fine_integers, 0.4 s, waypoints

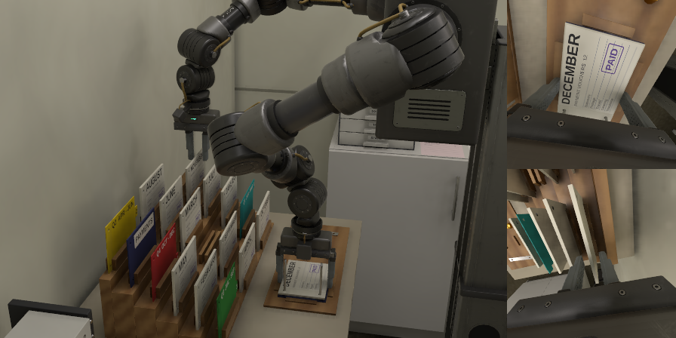R 593 -220 216, 0 0 -100, 100 1 0, 28. L 271 7 22, 0 0 -100, -100 -2 0, 104. Base. Camera 101 1290 830, 21 -90 -38, -98 -22 0
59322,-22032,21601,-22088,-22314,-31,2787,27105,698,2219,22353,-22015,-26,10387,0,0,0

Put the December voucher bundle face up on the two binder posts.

59364,-22027,21589,-22086,-22315,-25,292,27031,728,2216,22351,-22008,-55,11000,0,0,-5
